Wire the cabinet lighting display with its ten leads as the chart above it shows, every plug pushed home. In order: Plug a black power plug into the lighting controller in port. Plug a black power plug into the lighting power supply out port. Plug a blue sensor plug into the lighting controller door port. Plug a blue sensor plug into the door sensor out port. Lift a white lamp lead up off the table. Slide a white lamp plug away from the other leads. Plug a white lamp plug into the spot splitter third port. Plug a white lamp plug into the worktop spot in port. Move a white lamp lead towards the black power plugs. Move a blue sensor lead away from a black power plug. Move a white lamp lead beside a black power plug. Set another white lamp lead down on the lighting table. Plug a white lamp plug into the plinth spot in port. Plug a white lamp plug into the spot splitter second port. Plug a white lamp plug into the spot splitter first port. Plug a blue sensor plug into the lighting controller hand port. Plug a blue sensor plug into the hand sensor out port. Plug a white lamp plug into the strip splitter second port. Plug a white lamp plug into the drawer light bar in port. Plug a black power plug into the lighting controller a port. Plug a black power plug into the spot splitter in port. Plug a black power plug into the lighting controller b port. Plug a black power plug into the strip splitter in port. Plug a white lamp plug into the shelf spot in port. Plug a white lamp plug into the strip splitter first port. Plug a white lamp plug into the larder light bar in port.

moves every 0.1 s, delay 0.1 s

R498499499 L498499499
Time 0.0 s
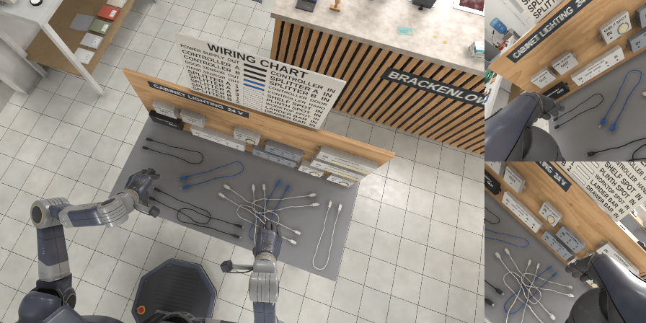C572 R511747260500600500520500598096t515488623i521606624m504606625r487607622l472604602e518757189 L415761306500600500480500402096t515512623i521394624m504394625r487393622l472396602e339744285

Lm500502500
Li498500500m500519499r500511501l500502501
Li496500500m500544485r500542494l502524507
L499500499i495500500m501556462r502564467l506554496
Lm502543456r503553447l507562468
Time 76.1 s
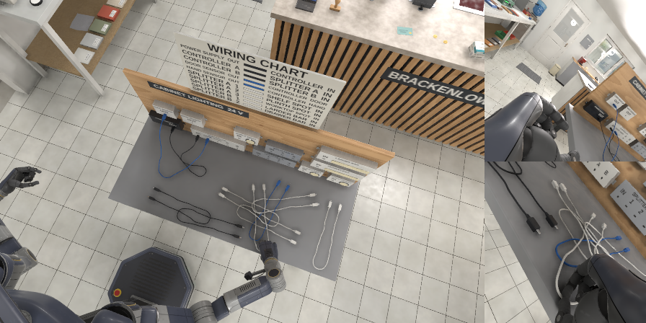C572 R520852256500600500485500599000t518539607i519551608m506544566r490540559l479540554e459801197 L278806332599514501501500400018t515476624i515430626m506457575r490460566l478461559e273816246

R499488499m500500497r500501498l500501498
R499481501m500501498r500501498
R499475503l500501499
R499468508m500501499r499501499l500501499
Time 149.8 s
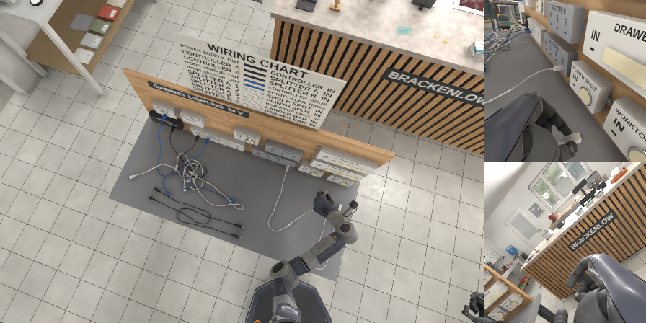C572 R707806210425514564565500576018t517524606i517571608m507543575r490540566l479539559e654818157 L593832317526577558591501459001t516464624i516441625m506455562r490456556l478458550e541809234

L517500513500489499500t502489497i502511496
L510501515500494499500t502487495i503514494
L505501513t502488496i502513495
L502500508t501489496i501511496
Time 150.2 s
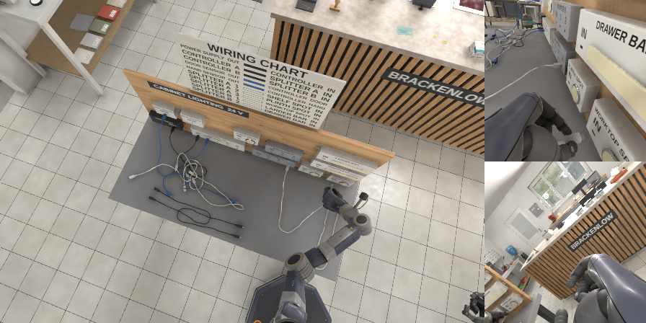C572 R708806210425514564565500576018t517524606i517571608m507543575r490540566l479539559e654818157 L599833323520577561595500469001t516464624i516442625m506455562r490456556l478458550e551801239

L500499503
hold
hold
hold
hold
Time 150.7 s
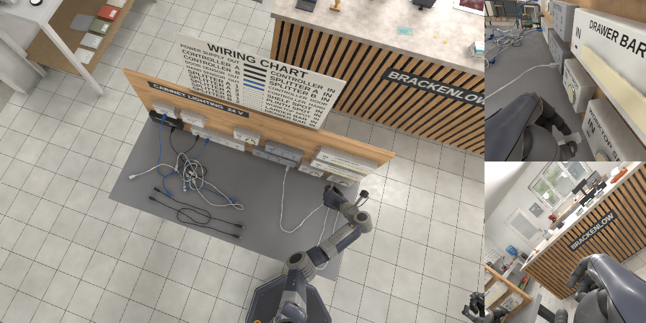C572 R707806210425514564565500576018t517524606i517571608m507543575r490540566l479539559e654818157 L599833325520577561595500469001t516464624i516441625m506455562r490456556l478458550e552801239

L498500500
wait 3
L498500502499500500500
L498500505499501501500
L499499506
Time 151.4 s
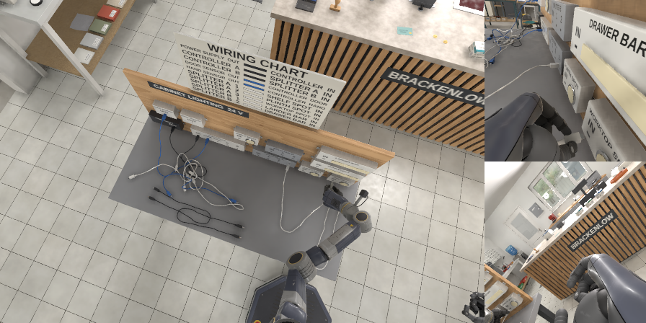C572 R707806210425514564565500576018t517524606i517571608m507543575r490540566l479539559e654818157 L599833325520577560595500469001t516464624i516441625m506455562r490456556l478458550e552800240

L500499504
L500500502
L500499501
L500499502
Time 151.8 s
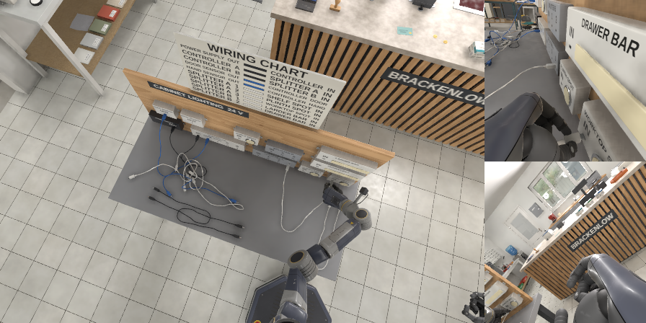C572 R707806210425514564565500576018t517524606i517571608m507543575r490540566l479539559e654818157 L599833327520577560595501468001t516464624i516441625m506455562r490456556l478458550e553799241

L500500502500499499500t502488496i502512496
L501500502t502485495i502515494
L502499503500499500500t503483494i503518493
Lt504480493i504520492
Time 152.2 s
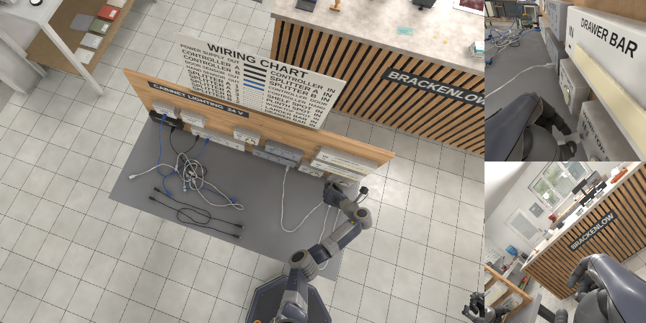C572 R707806210425514564565500576018t517524606i517571608m507543575r490540566l479539559e654818157 L600833328519578560595500469001t515464624i516441625m506455562r490456556l478458550e555797241

Lt504478491i504522490
Lt505476490i505525489
Li502526488
hold
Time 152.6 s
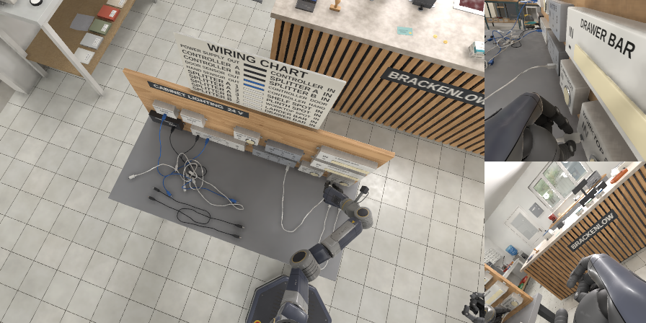C572 R707806210425514564565500576018t517524606i517571608m507543575r490540566l479539559e654818157 L599833328519578560595500470000t514463624i517441625m506455562r490456556l478458550e555797241

Li505525489
hold
hold
L501500501501496499500
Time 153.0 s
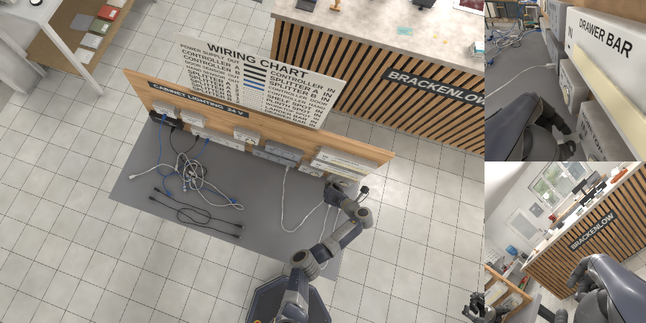C572 R707806210425514564565500576018t517524606i517571608m507543575r490540566l479539559e654818157 L600833328519578560595500470000t515463624i516441625m506455562r490456556l478458550e555797241

L503500500502492499500
L502500501501494500500
L501500501
hold
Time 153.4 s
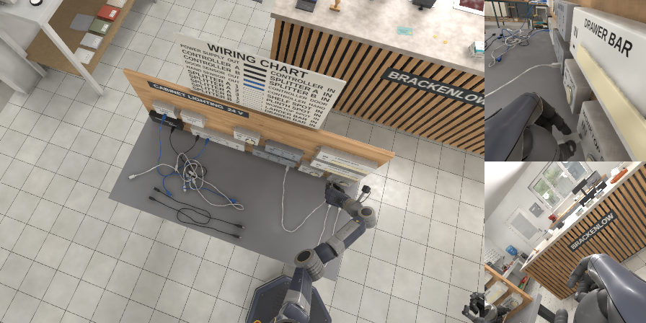C572 R708806210425514564565500576018t517524606i517571608m507543575r490540566l479539559e654818157 L600833328514577562597501478000t515463624i516441625m506455562r490456556l478458550e559794242

hold
L500499503500502499500
L500499505500504500500
L501500506500503500500
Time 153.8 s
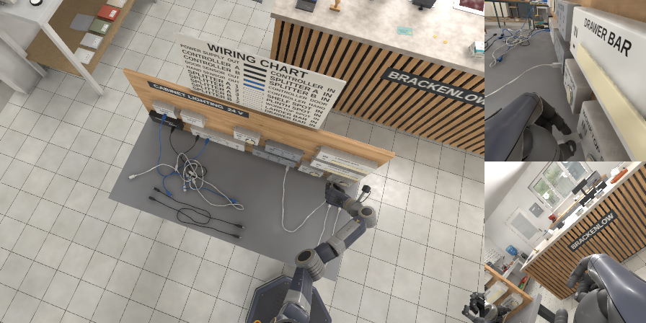C572 R707806210425514564565500576018t517524606i517571608m507543575r490540566l479539559e654818157 L600833328515577562597500476000t515463624i516441625m506455562r490456556l478458550e558794242

L502500506500500500500
hold
hold
Lt507477490
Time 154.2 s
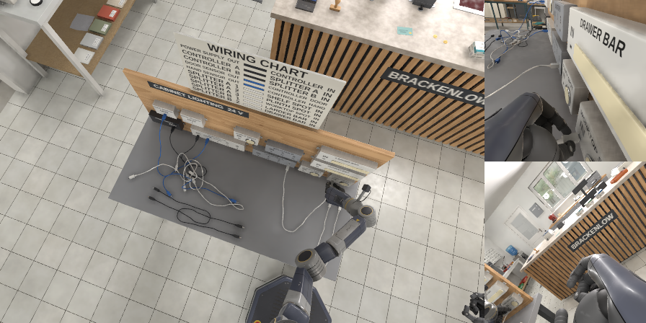C572 R707806209425514564565500576018t517524606i517571608m507543575r490540566l479539559e654818157 L600833328514578561597501476000t514462623i516441625m506455562r490456556l478458550e559793242

hold
Lt508475488i506528486
L502499505500502499500t508473487i506530485
L502498506500503499500
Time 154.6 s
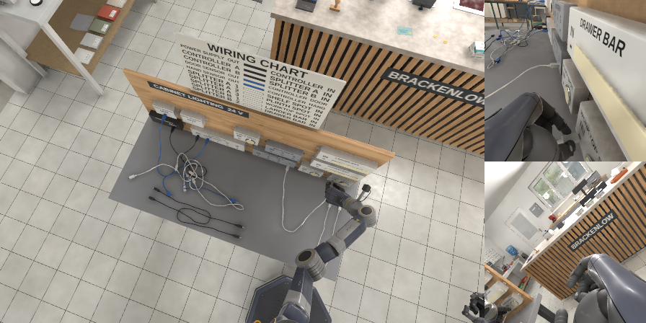C572 R707806209425514564565500576018t517524606i517571608m507543575r490540566l479539559e654818157 L601833328515578561597501476000t515462623i516441625m506455562r490456556l478458550e559793242

L501500506500502500500
L502503506
L502500504
L502497504
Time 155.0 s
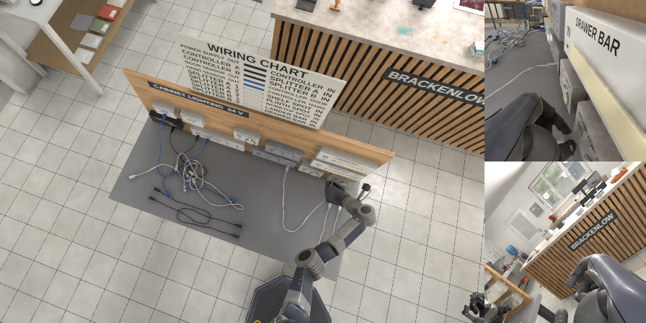C572 R707806210425514564565500576018t517524606i517571608m507543575r490540566l479539559e655818157 L601833329515578560597501474000t515462623i516440625m506455562r490456556l478458550e559793243

L502499505
L503501505
hold
L503500505
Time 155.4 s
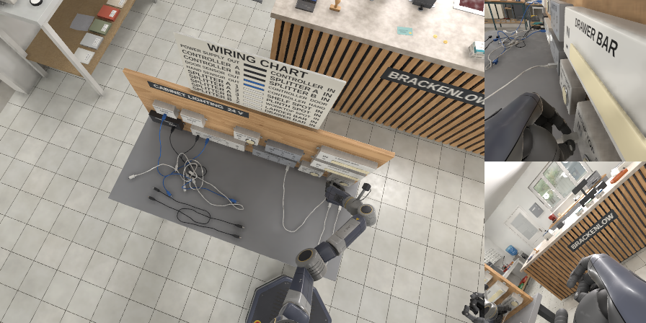C572 R707806209425514564565500576018t517524606i517571608m507543575r490540566l479539559e655818157 L601833329515579560597501474000t515461623i516440625m506455562r490456556l478458550e560792243

hold
hold
R490501510499501498500 L500499504
R479502520497501497500 L499499502t506480492i504524490
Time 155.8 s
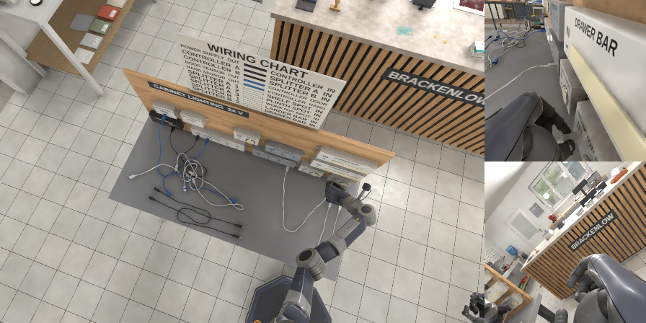C572 R706806211425516565565499576018t517524606i517571608m507543575r490540566l479539559e653818157 L601833329515579560597501474000t515461623i516440625m506455562r490456556l478458550e559792243

R469503529496501496500 L498500501t502493498i501508498
R464504533495502494500 L497499501t499501500i499499500
R462504535495502494500 L498499501t499502500i497498500
R461504535495502494500 L498498499t500499499i499500499
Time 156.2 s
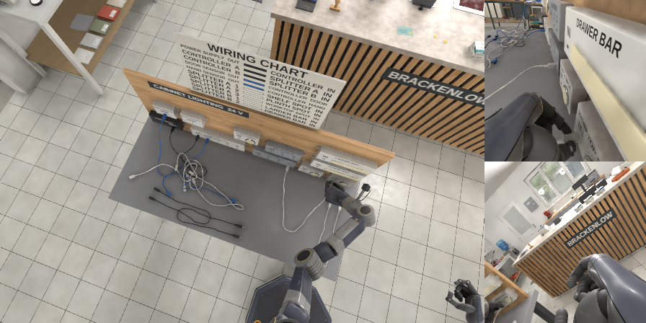C572 R692809225428526565567500574018t517524606i517571608m507543575r490540566l479539559e640822158 L601833329516578560596501474002t514464623i516439626m506455562r490456556l478458550e558794242

R461504534495503494500 L495492489t501500500i500499500
R461503533495503494500 L490485479t500506500i499495500m500500501r500501501l500500501e481516495
R463502530495502495500 L483484473503504499500t500513501i499489500m500501505r500502504l501502503e469526490
R465502528496502495500 L478487471505509498500t500512501i499492500m500501504r500502506l501502505
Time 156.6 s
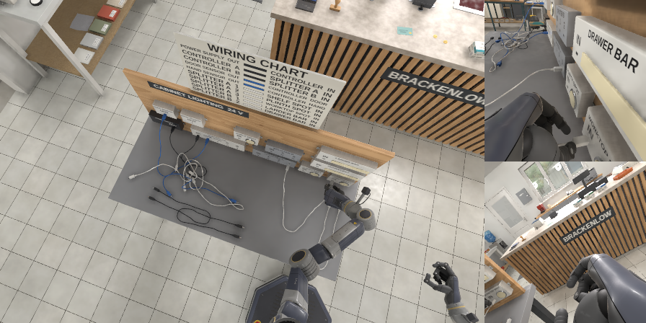C572 R676811240433537564569500572018t517524606i517571608m507543575r490540566l479539559e628824156 L597828322518577561596501471009t514469624i515434626m506455564r490458557l478459551e550801240

R465503528496502495500 L471489475506512497500i500496500m500501507r500501504l501503505
R461504529495502495500 L461489484508515497500r501503504l501501505
R458505530495502495500 L453489491509517496500m500500504r501502504
R456505529495503494500 L450489495509517495500m500499503l500499503
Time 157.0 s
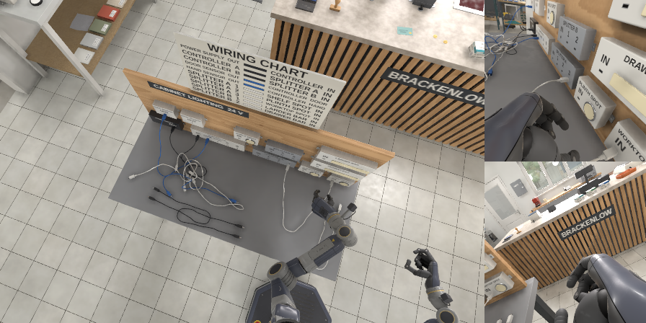C572 R660813254438547563571500570018t517524606i517571608m507543575r490540566l479539559e623824153 L582823315536569563587500451019t514477624i515429626m507457570r490461563l479461557e529816225

R455504527494503494500 L450489496508516495500m500500502r500500502l500500502
R454504525494503495500 L450490496508516494500t501500500m500500502
R456505522495502495500 L452491495508516494500m500500502r499499501
R458505520495502495500 L456491492507515494500
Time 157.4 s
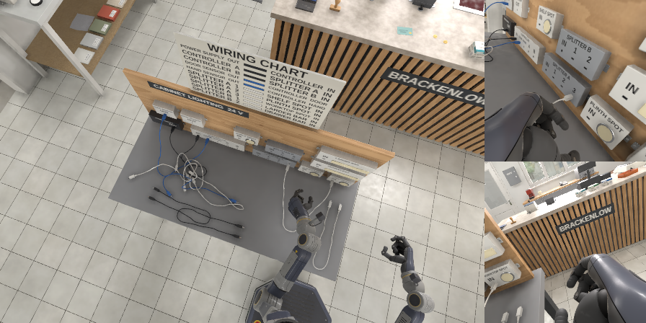C572 R640816265444557561574500568018t517524606i517571608m507543575r490540566l479539559e623824151 L561818313557558558572499431019t515477624i515429626m507456573r490461565l479461559e521823200

R459504518495502495500 L458491490506514494500r500499501
R460504516495502495500 L460492489506514494500
R461504515495502496500 L462493488506514494500
R459505515495503496500 L461493486505515493500
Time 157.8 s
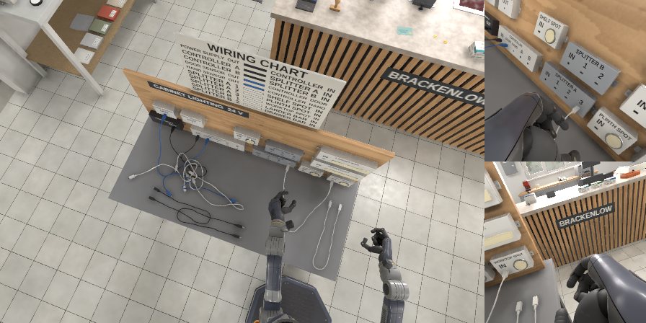C572 R622818273450565557575500566018t517524606i517571608m507543575r490540566l479539559e629824157 L543815308573547550556499417019t515477624i515429626m507456574r490460566l479461560e525824190

R454505516494503495500e518495535 L458493483505516492500
R453505516494502495500e516492543 L457492481505517492500
R456504516494502495500 L457492480504518491500
R462503513495502496500 L458492480503518491500
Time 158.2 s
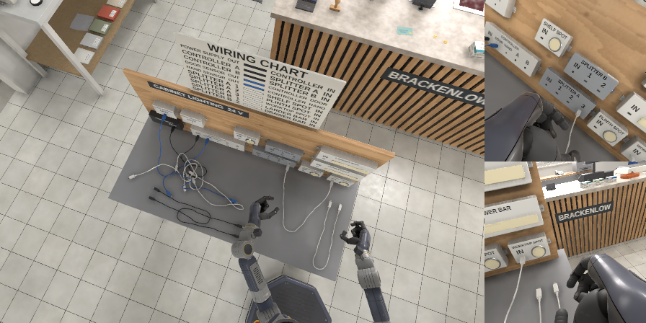C572 R602821280458574553578500563018t517524606i517571608m507543575r490540566l479539559e635821174 L525811300588534533535500406019t515477624i515429626m507456574r490460566l479461560e521824194

R471502509497501498500 L458492479503518491500
R483501504498501499500 L459493479502518490500e463492520
L461493479501517491500
L467493482501514493500
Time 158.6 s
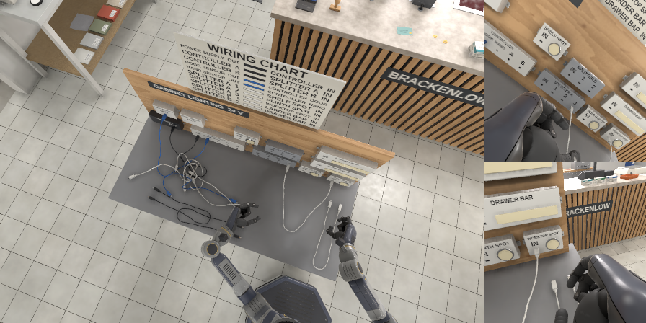C572 R594822283461577551579500561018t517524606i517571608m507543575r490540566l479539559e634818183 L506808291597520510511500401019t515477624i515429626m507456574r490460566l479461560e507821203

R502500499 L475494486500512494500
L485497491500507496500
L495498496500503499500
hold
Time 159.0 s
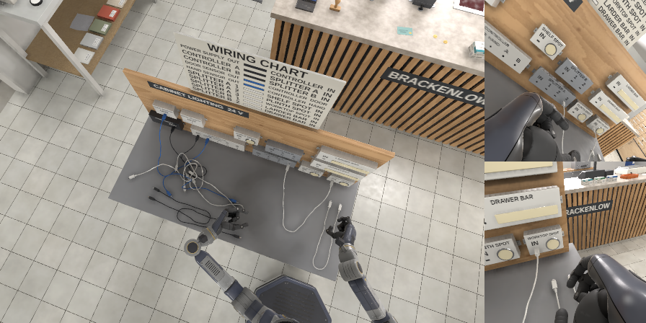C572 R594822283460577551579500561018t517524606i517571608m507543575r490540566l479539559e634818183 L499806287599514499499500400019t515477624i515429626m507456574r490460566l479461560e500818207

hold
L502500499500500500500
L501500499
hold
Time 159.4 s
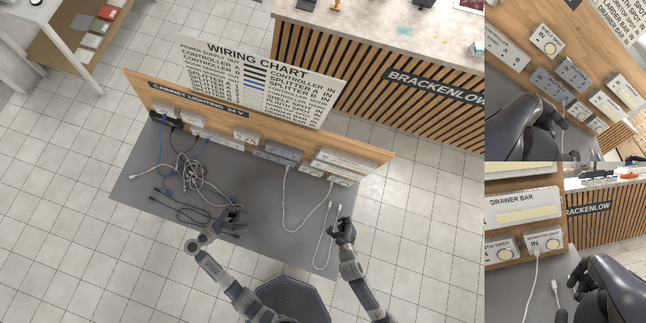C572 R594822283460576551579500561018t517524606i517571608m507543575r490540566l479539559e634818183 L499806287599514499499500400019t515477624i515429626m507456574r490460566l479461560e500818207

R501500499
hold
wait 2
B500502500
B499506500
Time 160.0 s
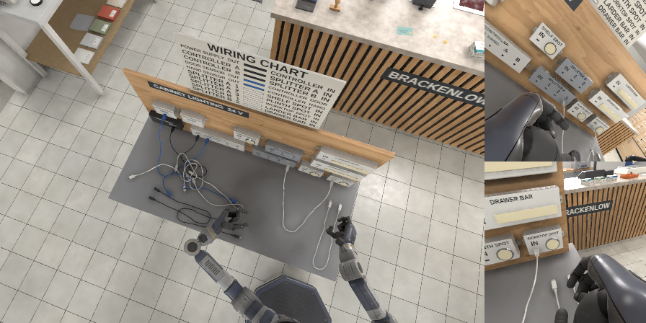C572 R594822284460576551579500561018t517524606i517571608m507543575r490540566l479539559e634818183 L499806287599514499499500400019t515477624i515429626m507456574r490460566l479461560e499818207

B499511500
B498516500
B497521500
B496526500
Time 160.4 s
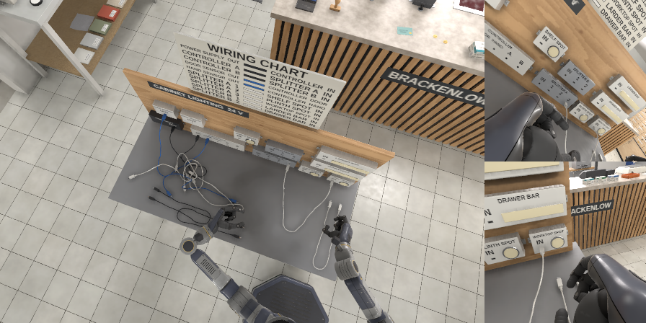C572 R588822285460576551579500562018t517524606i517571608m507543575r490540566l479539559e627818184 L493806288599514499499500400019t515477624i515429626m507456574r490460566l479461560e493818208

B496531501
B496535501
R500500499 B495539500
B494544500
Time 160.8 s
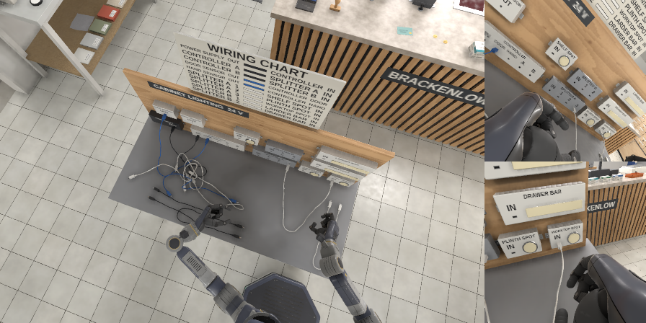C572 R573822288460576551579500562018t517524606i517571608m507543575r490540566l479539559e612818188 L478806292599514499499500400019t515477624i515429626m507456574r490460566l479461560e478818212

B494548501
B494550501
B493553501
B492557501
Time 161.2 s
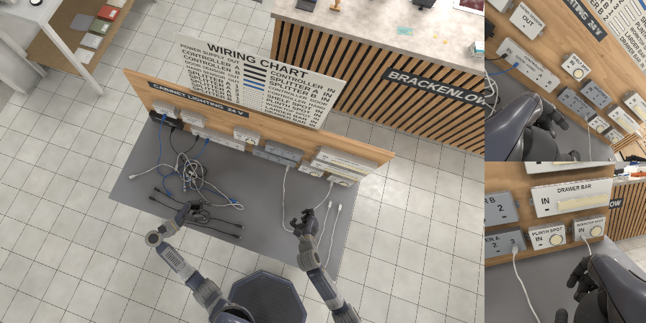C572 R550822293460576551579500562018t517524606i517571608m507543575r490540566l479539559e591818193 L455806297599514500500500400019t515477624i515429626m507456574r490460566l479461560e456818216

B492559500
B493561500
B492562501
B492564501
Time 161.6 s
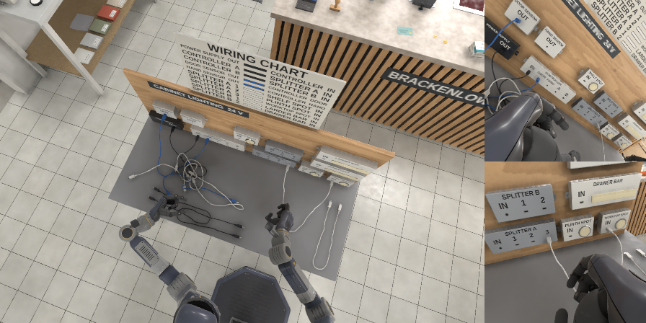C572 R524822299460577550579500562018t517524606i517571608m507543575r490540566l479539559e564818199 L429806302599514500500500400019t515477624i515429626m507456574r490460566l479461560e429818222

B492564501
B492565501
B491565501
B491564500
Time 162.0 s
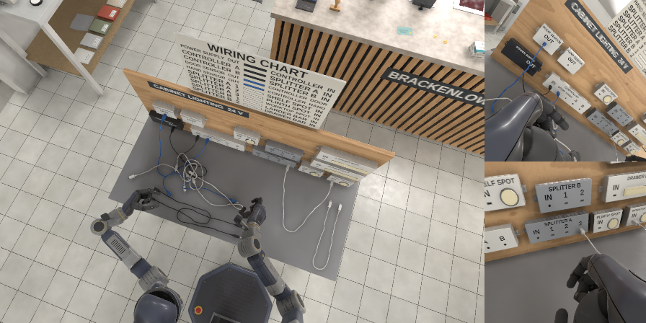C572 R495822306460577550578500562018t517524606i517571608m507543575r490540566l479539559e536818205 L400806309599514500500500400019t515477624i515429626m507456574r490460566l479461560e401818228

B492563500
B492562501
B492561501
B493558501
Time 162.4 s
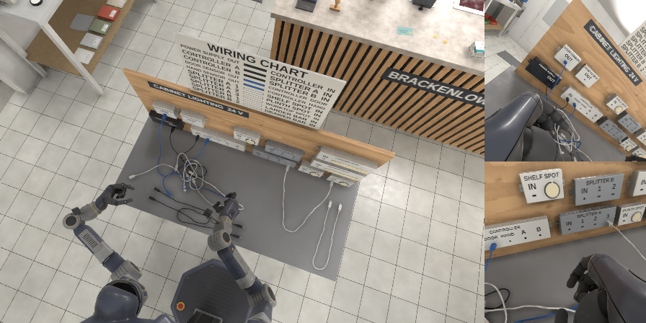C572 R468822312460577550578500562018t517524606i517571608m507543575r490540566l479539559e509818211 L373806314599514500500500400019t515477624i515429626m507456574r490460566l479461560e374818234

B493556501
B493553501
B493550500
B494546500
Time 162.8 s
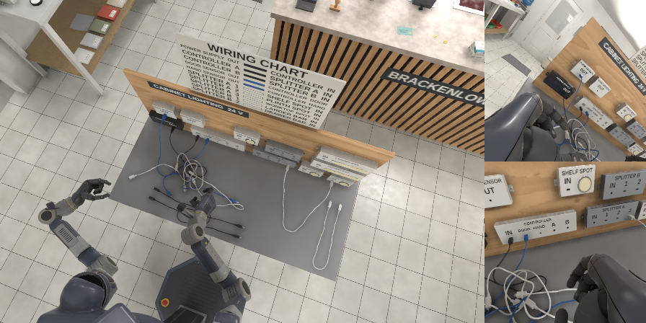C572 R444822317460577550578500562018t517524606i517571608m507543575r490540566l479539559e485818216 L349806319599514500500500400019t515477624i515429626m507456574r490460566l479461560e351818239

B495542500
B495538501
B495534501
B496530500
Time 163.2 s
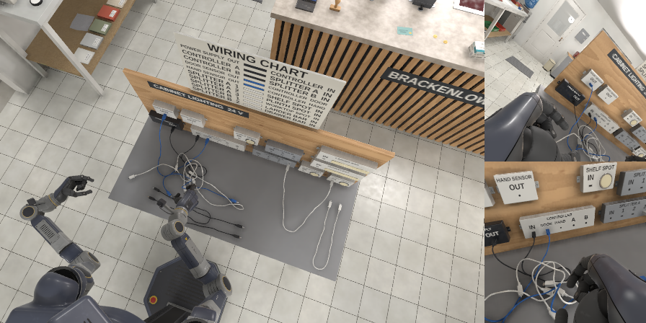C572 R427822321460577550578500563018t517524606i517571608m507543575r490540566l479539559e468818220 L332806323599514500500500400019t515477624i515429626m507456574r490460566l479461560e334818242

B497525500
B498520500
B498515500
B499510500
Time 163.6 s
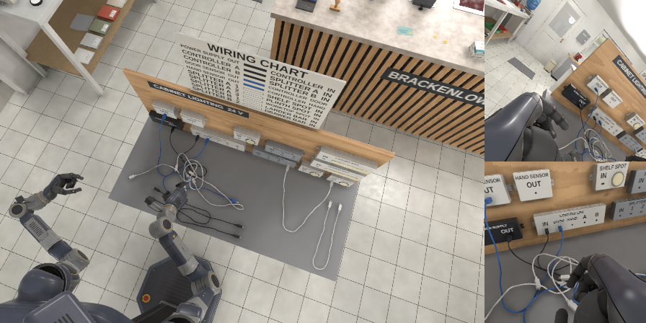C572 R418822323460577550578500563018t517524606i517571608m507543575r490540566l479539559e459818222 L323806325599514500500500400019t515477624i515429626m507456574r490460566l479461560e325818245

hold
hold
hold
hold
